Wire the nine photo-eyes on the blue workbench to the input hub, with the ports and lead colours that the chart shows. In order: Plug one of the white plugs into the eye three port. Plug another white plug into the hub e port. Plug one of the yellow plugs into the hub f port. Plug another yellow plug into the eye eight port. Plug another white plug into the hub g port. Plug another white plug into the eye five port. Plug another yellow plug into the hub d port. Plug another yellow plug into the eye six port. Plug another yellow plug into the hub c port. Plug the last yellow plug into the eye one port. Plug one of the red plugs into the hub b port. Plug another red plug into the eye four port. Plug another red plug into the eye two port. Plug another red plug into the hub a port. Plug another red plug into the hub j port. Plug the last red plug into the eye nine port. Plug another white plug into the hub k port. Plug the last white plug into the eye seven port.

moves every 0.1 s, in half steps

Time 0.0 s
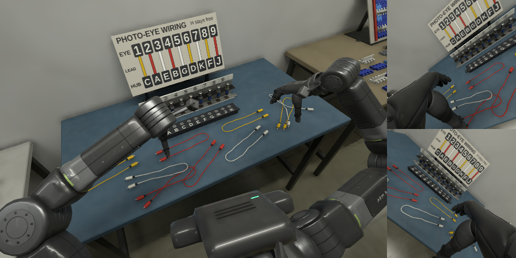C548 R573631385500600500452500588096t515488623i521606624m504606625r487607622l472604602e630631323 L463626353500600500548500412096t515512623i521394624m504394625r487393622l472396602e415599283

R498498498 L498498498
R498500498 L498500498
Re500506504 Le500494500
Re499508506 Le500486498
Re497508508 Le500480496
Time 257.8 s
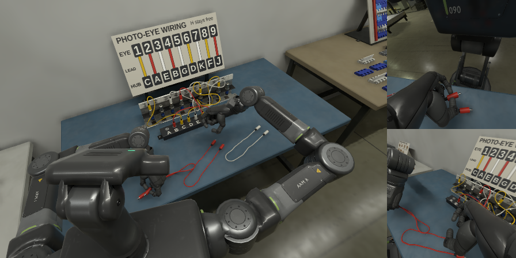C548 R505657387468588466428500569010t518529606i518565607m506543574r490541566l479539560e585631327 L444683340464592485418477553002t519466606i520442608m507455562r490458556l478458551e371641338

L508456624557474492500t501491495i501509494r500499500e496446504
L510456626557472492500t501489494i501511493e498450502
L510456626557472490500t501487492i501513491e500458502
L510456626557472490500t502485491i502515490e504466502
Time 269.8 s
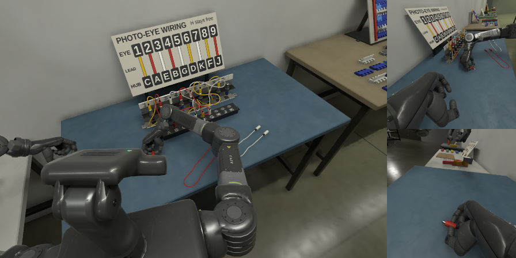C548 R439699389504588453400500492001t518535605i519558606m506543571r490540563l479539557e519651366 L372657359543588481460500408009t517470606i518435608m507457574r490460566l479461560e324644276

Rt501507497i502492497m500500497
Rm500500497r500500497l500500498
Rm500500497r500500497l500500498
R502496498
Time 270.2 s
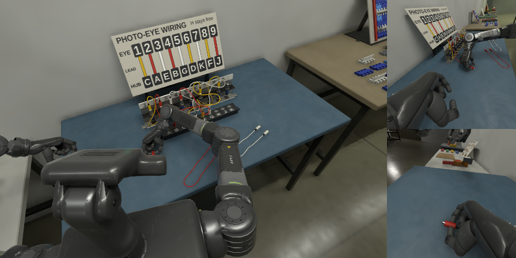C548 R439699389504588453400500492001t518534606i520558607m506543567r490540560l479540554e519651366 L372657359543588481460500408009t517470606i518435608m507457574r490460566l479461560e325644276

R502490498t501508496m500500497r500501497l500501498
R502480498
R502468498
R502458498m500501499r499501499l500501499
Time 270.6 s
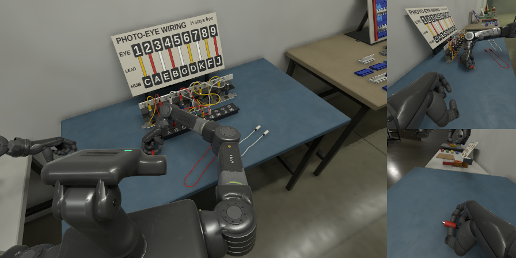C548 R439696389504588453400500492001t518534606i520558608m506543564r490541557l479541552e519650366 L372657359543588481460500408009t517470606i518435608m507457574r490460566l479461560e324644276

R502454498
R502456498
R502468498m500501499r500501499e502480504
hold
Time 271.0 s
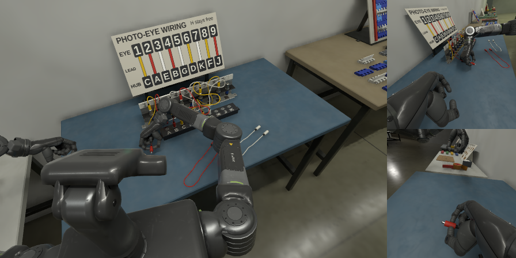C548 R439688389504588453400500492002t518534606i520558608m506545563r490542556l478542551e520646367 L372657359543588481460500408009t517470606i518435608m507457574r490460566l479461560e324644276

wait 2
R502498498
hold
R504496500504500500500
R508492503512500501500
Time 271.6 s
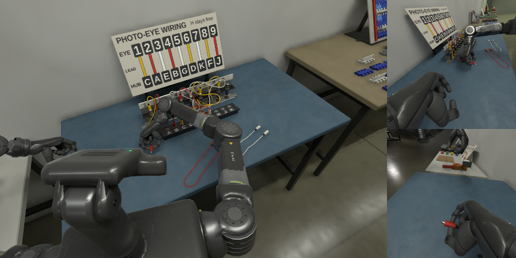C548 R439687389504589454400500492002t518534606i520558608m506545562r490543556l478542551e521645367 L372657359543588481460500408009t517470606i518435608m507457574r490460566l479461560e325644276

R513486508526502503500
R519480512542502505500
R522476517554502506500
R524474519557502509500
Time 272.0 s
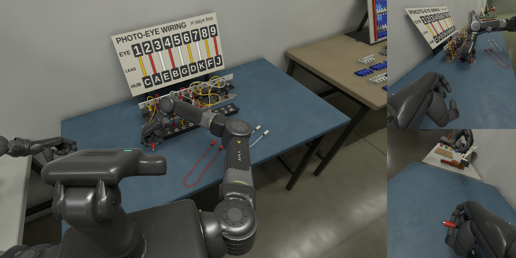C548 R441685392502596472400500493002t518534606i520558608m506545562r490543556l478542551e530642366 L372657359543588481460500408009t517470606i518435608m507457574r490460566l479461560e324644276

R524474521559504509500e568470488
R524474521559504509500 Le498494498
R524474519562502507500
R524476519562502507500
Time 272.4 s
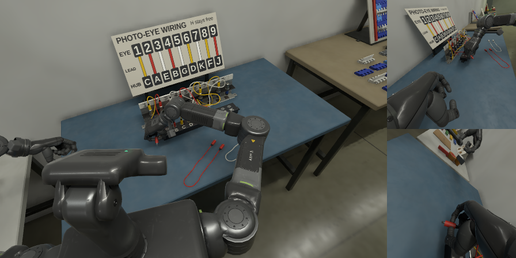C548 R446680399496598518400497495002t518534606i520558607m506545562r490543556l478542551e543637363 L372657359543588481460500408009t517470606i518435608m507457574r490460566l479461560e324643276

R524478519562502507500
R524478521560504507500
R526480521560502507500
R526482521560502507500
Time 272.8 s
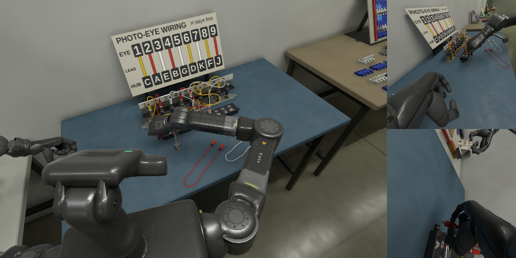C548 R450675404493583556400495495002t518534606i520558607m506545562r490543556l478542551e552636359 L372657359543588481460500408009t517470606i518435608m507457574r490460566l479461560e324643276

R523486525560502507500t502509496i500491495
R519490530556504506500
R513504544550502506500
R508518557540502505500t502511494i502489494
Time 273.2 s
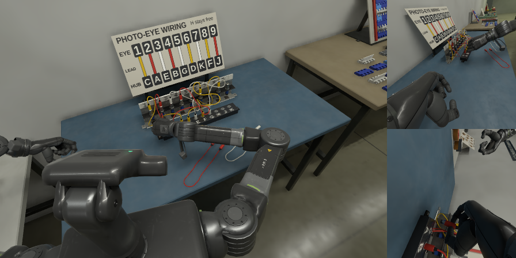C548 R454673411491556582400493494002t518534606i518557607m506545562r490543556l478542551e557645355 L372657359543588481460500408009t517470606i518435608m507457574r490460566l479461560e324643276

R503528563530502503500t502513493i503487493
R500532556520502502500t502515492i503486492
R499528542512500501500t502517490i503484490
R499518524t502516491i503485491
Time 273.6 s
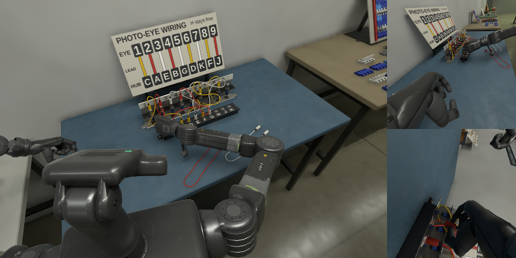C548 R454678422492544589400493494002t519534606i518557607m506545562r490543556l478542551e554653354 L372657359543588481460500408009t517470606i518435608m507457574r490460566l479461560e324643276

R501508510t501512494i502489494m500500499r500501499
R502502502t501508497i501492496l500501499
hold
Rt501508496
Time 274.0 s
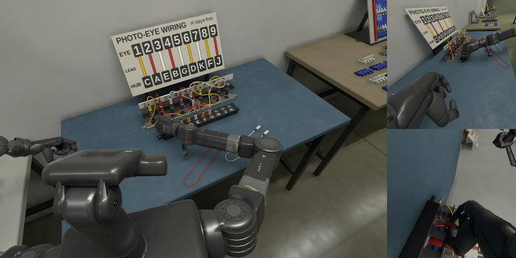C548 R453680424491542590400492494002t518534606i519557608m506545562r490543555l478543550e554654354 L372657359543588481460500408009t517470606i518435608m507457574r490460566l479461560e324643276

Rm500500501l500499501
R502500498502500498500
R502504498505500494500
R504510498505500491500
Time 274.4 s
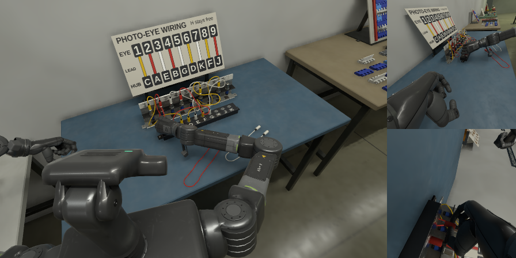C548 R453681424492541591400494494002t518534606i519557608m506545562r490543555l478542551e554654354 L372657359543588481460500408009t517470606i518435608m507457574r490460566l479461560e324643276

R504512500505500493500
R502510500
R502510500500500502500
R502508498499500506500
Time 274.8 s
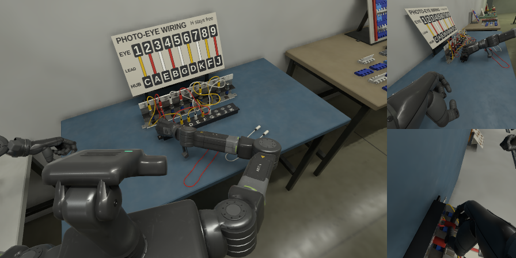C548 R454683425493540591400497493002t518534606i519557608m506545563r490543555l478542551e553656354 L372657359543588481460500408009t517470606i518435608m507457574r490460566l479461560e324643276

R504510498499500506500t501509496i501491495
R504512500499500506500
Rt503511494i502489493r500500501
Rt503513493i503488493
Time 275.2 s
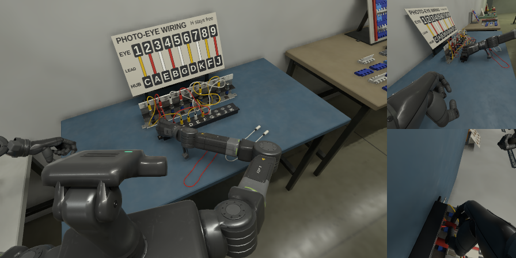C548 R454684425491540591400493493002t517534606i519557607m506545563r490543555l478542551e554658353 L372657359543588481460500408009t517470606i518435608m507457574r490460566l479461560e324643276

Rt503515492i503486492
Rt503517490i503484490
Rt504519489i504483489
R502508498500502502500
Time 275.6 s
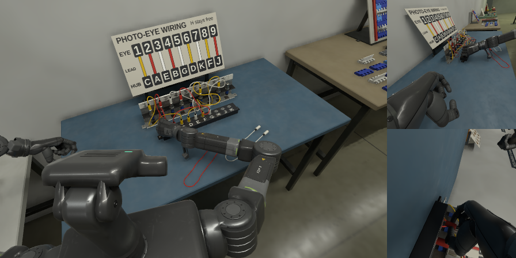C548 R454684425491540591400493493001t518535605i519557607m506545563r490543556l478542551e554658353 L372657359543588481460500408009t517470606i518435608m507457574r490460566l479461560e324643276

R502512498500502504500
R500518498499500506500
R502522498499500508500
R502526500
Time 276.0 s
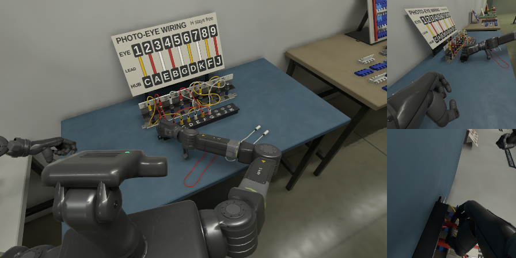C548 R454685425490539592401490494001t517535605i519557607m506545563r490543556l478542551e554661352 L372657359543588481460500408009t517470606i518435608m507457574r490460566l479461560e324643276

R502528500498500504500
R500524500
R502520500
R502520500
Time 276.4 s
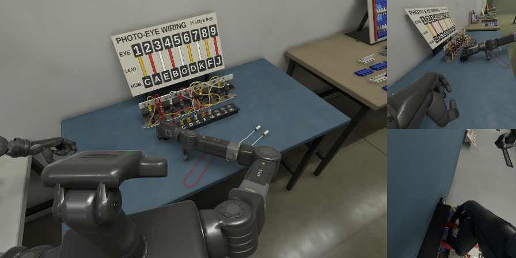C548 R454686425489539592401488493001t516535605i519557607m506545563r490543556l478542551e553663351 L372657359543588481460500408009t517470606i518435608m507457574r490460566l479461560e324643276

hold
hold
R500504498499500488500t503510495i502490495
R498492498500500480500t501500500i500499500e495452524
R498490498500500482500t500499500i500501500
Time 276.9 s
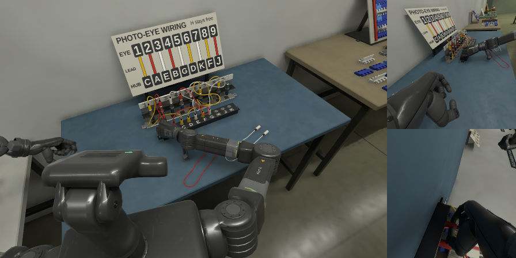C548 R454686425492540591400494493002t516534606i519557607m506545563r490543556l478542551e553658353 L372657359543588481460500408009t517470606i518435608m507457574r490460566l479461560e324643276

Rt499498500i500502500
Rt499498499i500502499
R500494496t499497500i500502500
R503494488t499496501i499503500
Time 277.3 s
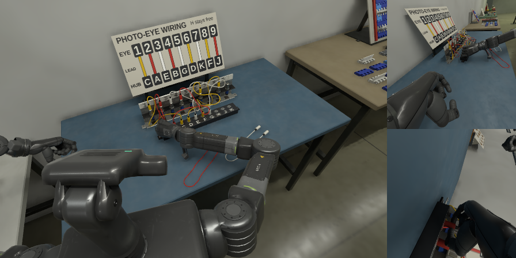C548 R453685425493540591400498493006t516531606i518560607m506545563r490543556l478542551e553656354 L372657359543588481460500408009t517470606i518435608m507457574r490460566l479461560e324643276

R505492476t499497500
R507482453496502502500t500499499i499503500m500499503r500499502l500500501
R508466428492504503500t501501499m500499506r500498505l500500503
R510448409481508506500t502501500r500499504l501499503
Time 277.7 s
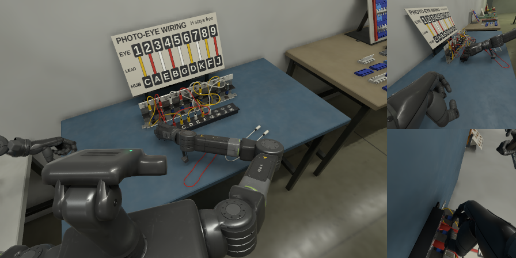C548 R454682416494542590400497495010t516529606i518563607m506544565r490542558l477541552e556655353 L372657359543588481460500408009t517470606i518435608m507457574r490460566l479461560e324643276

R517438401471512511500m500500506r500497504l501498505
R532440417460516514500m500500506r500498504l501499503
R547448441452518517500l500500503
R560460465446520518500l500500502
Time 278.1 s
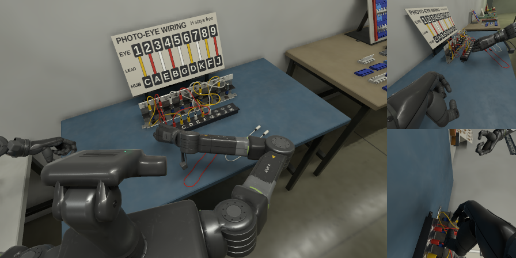C548 R458673401497559581401489504009t517530606i518564607m506544572r490540563l478540556e562648350 L372657359543588481460500408009t517470606i518435608m507457574r490460566l479461560e324643276

R569466478441522519500r500500502
R572470486439522519500m500500501
R576468491439524519500l501500501
R574470490439524521500r500501501
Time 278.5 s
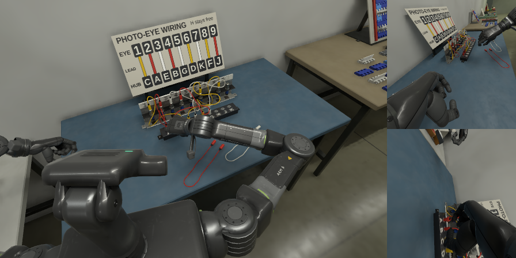C548 R471667395497585553405482524009t517530606i518564607m506544574r490539565l478540558e572640344 L372657359543588481460500408009t517470606i518435608m507457574r490460566l479461560e324643276

R574472488441522521500
R574474488441522521500l500499501
R576474489439522519500
R576476489439522519500
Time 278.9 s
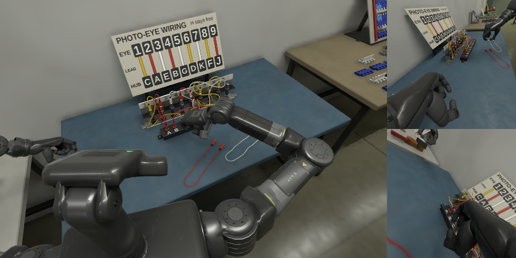C548 R485663392489598516413482546009t517530606i518564607m506544574r490540566l479539559e579636336 L372657359543588481460500408009t517470606i518435608m507457574r490460566l479461560e324643276

R574476488441522519500
R572480488441522519500e524486467
R566480487446520518500
R551484490458514513500
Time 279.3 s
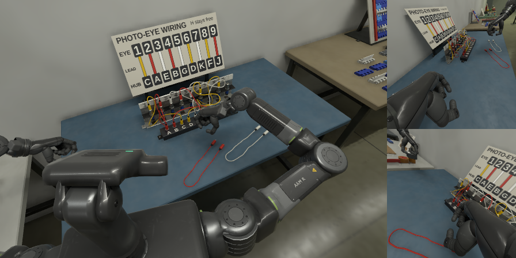C548 R501658388473593476424495565009t517530606i518564607m506544574r490540566l479539560e584633329 L373657359543588481460500408009t517470606i518435608m507457574r490460566l479461560e324643276

R535490494473510509500
R517496496485506504500
R506498497494502501500
R500498498
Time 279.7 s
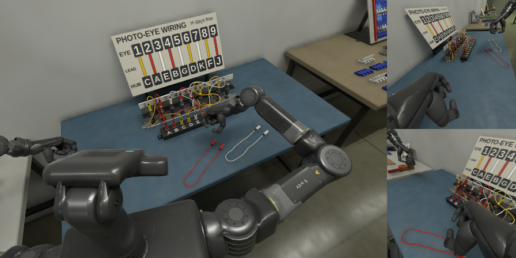C548 R505657387468588466428500569009t517530606i518564607m506544574r490540566l479539560e585633327 L373657359543588481460500408009t517470606i518435608m507457574r490460566l479461560e324643276

hold
hold
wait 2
R498500500
hold
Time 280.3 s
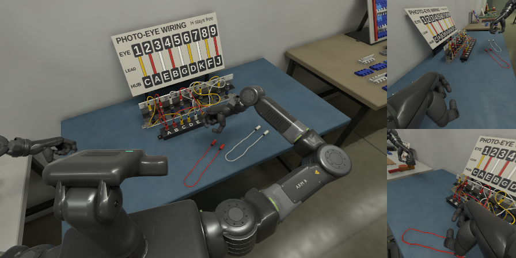C548 R505657387468588466427500569009t517530606i518564607m506544574r490540566l479539560e585633328 L373657359543588481460500408009t517470606i518435608m507457574r490460566l479461560e324643276

hold
hold
hold
B500497501
B500493502
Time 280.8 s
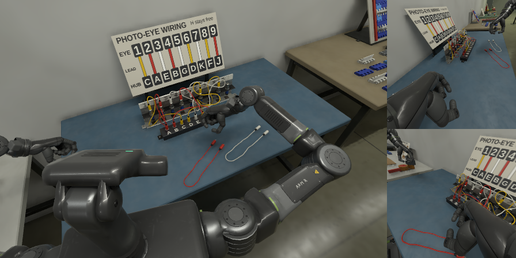C548 R505657387468588466427500569009t517530606i518564607m506544574r490540566l479539560e585633328 L373657359543588481460500408009t517470606i518435608m507457574r490460566l479461560e325643276

B500488503
B500483504
B500477506
B500471508
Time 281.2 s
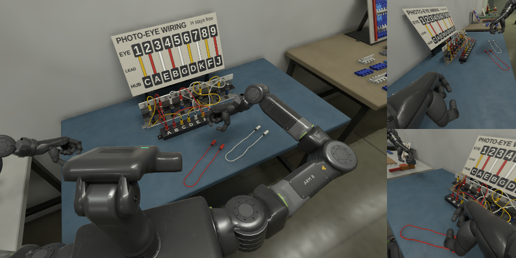C548 R511657389469588465426500568009t517530606i518564607m506544574r490540566l479539560e591633331 L379657359544588482462500408009t517470606i518435608m507457574r490460566l479461560e331643276

B500467510
B500462511
B500458512
B500454512
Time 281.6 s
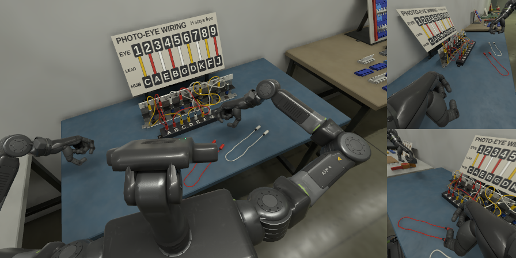C548 R521657393470588464424500566009t517530606i518564607m506544574r490540566l479539560e604633338 L390657360544588483464500407009t517470606i518435608m507457574r490460566l479461560e346643275

B501450514
B501446515
B501442516
B500439517
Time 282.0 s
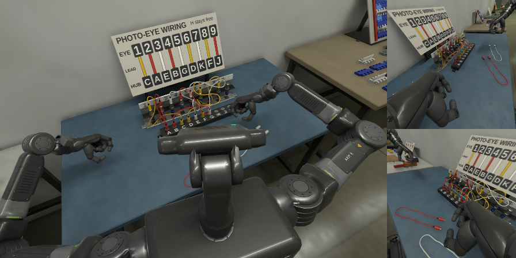C548 R537657400471588463422500562009t517530606i518564607m506544574r490540566l479539560e622633349 L408657362545588485468500405009t517470606i518435608m507457574r490460566l479461560e367643275

B500435518
B501433518
B501430519
B501430520
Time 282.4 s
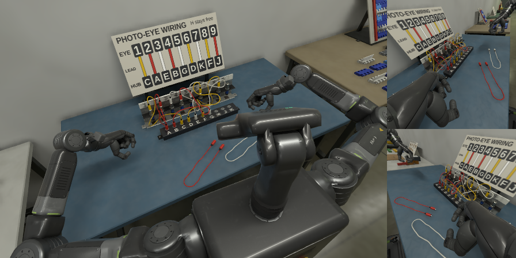C548 R560657412473588462418500557009t517530606i518564607m506544574r490540566l479539560e645633363 L433657365546588488474500403009t517470606i518435608m507457574r490460566l479461560e394643276

B501428520
B501427520
B501426520
B501425521
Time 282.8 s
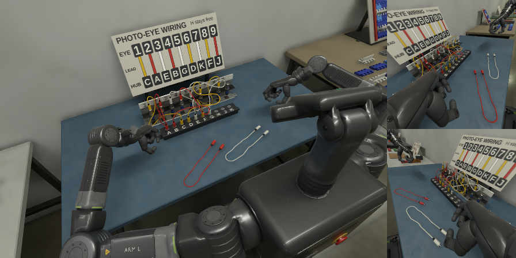C548 R578657423475588460415500553009t517530606i518564607m506544574r490540566l479539560e668633380 L454657370546588490479500402009t517470606i518435608m507457574r490460566l479461560e423643279

B501425521
B501424521
B501426520
B501427520
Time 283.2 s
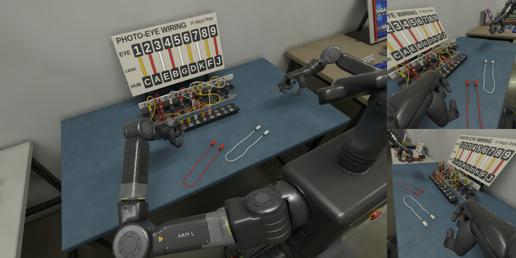C548 R602657438478588459412500547009t517530606i518564607m506544574r490540566l479539560e691633400 L481657377547588493486500401009t517470606i518435608m507457574r490460566l479461560e453643283

B501428520
B501429520
B501432519
B501434518
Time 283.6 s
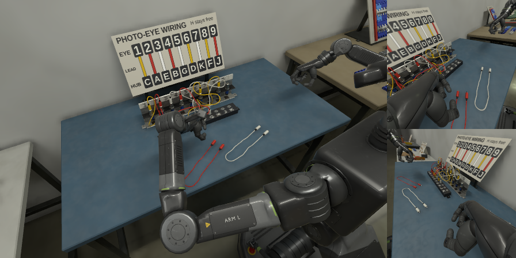C548 R621657452480588457409500542009t517530606i518564607m506544574r490540566l479539560e712633419 L504657384547588496491500400009t517470606i518435608m507457574r490460566l479461560e481643289

B501436518
B501440517
B500444516
B500447514
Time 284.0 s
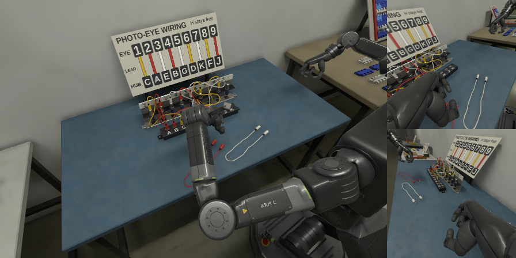C548 R636657465482588456407500538009t517530606i518564607m506544574r490540566l479539560e729633437 L522657392547588498496500400009t517470606i518435608m507457574r490460566l479461560e504643296

B500451514
B501454513
B501459511
B500464509
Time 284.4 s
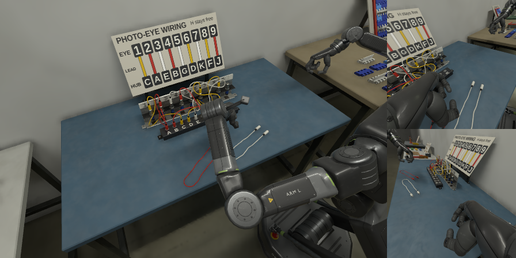C548 R647657475484588456406500535009t517530606i518564607m506544574r490540566l479539560e741633451 L536657398547588500499500400009t517470606i518435608m507457574r490460566l479461560e522643302

B500469509
B500474508
B500478506
B500484504
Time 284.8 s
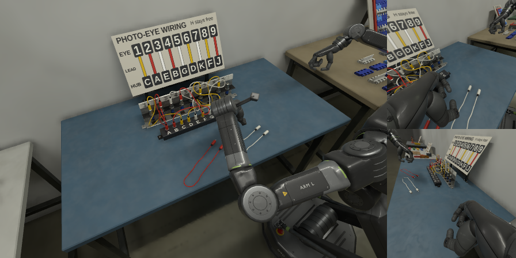C548 R652657481485588456405500533009t517530606i518564607m506544574r490540566l479539560e748633459 L543657401547588501501500400009t517470606i518435608m507457574r490460566l479461560e532643305

B500489503
hold
hold
hold
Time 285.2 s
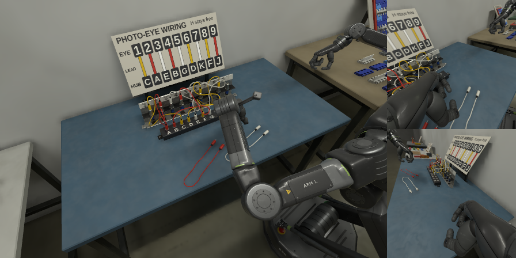C548 R653657482485588455405500532009t517530606i518564607m506544574r490540566l479539560e750633461 L544657402547588501502500400009t517470606i518435608m507457574r490460566l479461560e535643306

hold
hold
hold
L494506495500492500500t500502500i500498500
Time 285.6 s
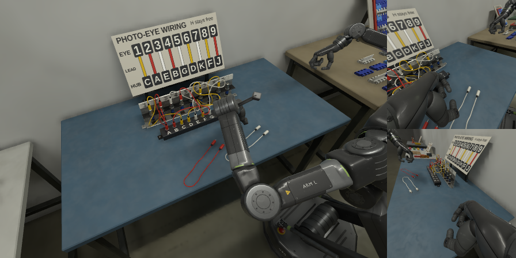C548 R653657482485588456405500532009t517530606i518564607m506544574r490540566l479539560e750633461 L544657402547588501502500400009t517470606i518435608m507457574r490460566l479461560e535643306

L483516488500482500500
L466532478500468500500t500502500
L455544471500456500500
L448554466500446500500
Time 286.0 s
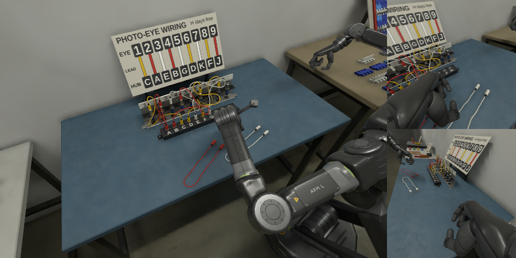C548 R653657482485588456405500532009t517530606i518564607m506544574r490540566l479539560e750633461 L537664398546588512526500403012t517472606i518433608m507456574r490460566l479461560e538640297

L446556466500442500500
L444558465500442502500
L446558466500442502500
L451558468500444500500
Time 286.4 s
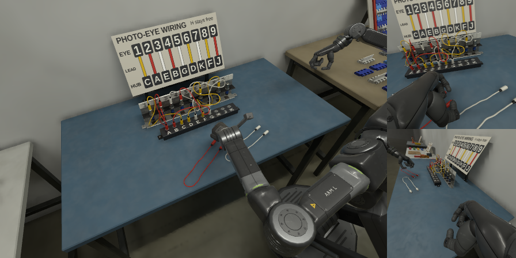C548 R653657482485588456405500532009t517530606i518564607m506544574r490540566l479539560e750633461 L526676392537588529561500421012t517472606i518433608m507456574r490460566l479461560e543630285

L457558473500450500500
L470558482500460500500
L483558490500472500500
L494546495500482500500
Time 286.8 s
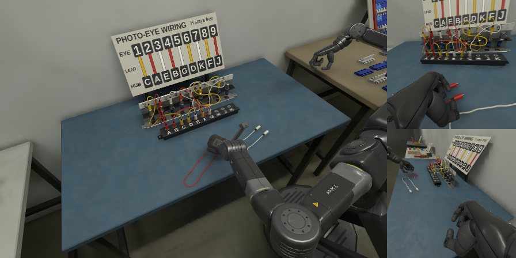C548 R653657482485588456405500532009t517530606i518564607m506544574r490540566l479539560e750633461 L520686389530588537578500437012t517472606i518433608m507456574r490460566l479461560e545627282

L498532498500490502500
hold
L502504500500498500500
hold
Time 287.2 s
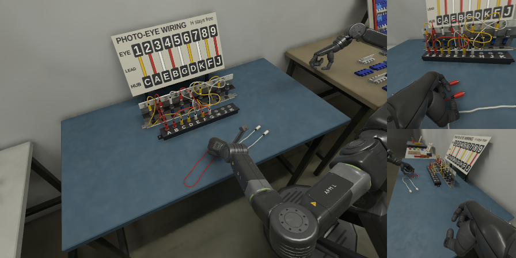C548 R653657482485588456405500532009t517530606i518564607m506544574r490540566l479539560e750633461 L520690389527588538581500441012t517472606i518433608m507456574r490460566l479461560e545628283

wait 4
L498500500
L496500500
hold
hold
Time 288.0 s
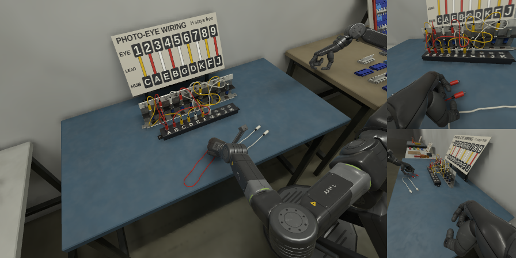C548 R653657482485588456405500532009t517530606i518564607m506544574r490540566l479539560e750633461 L519691389528588538581500441012t517472606i518433608m507456574r490460566l479461560e545628283

hold
L503502506
L504508515
L505516523500502500500
L505524527
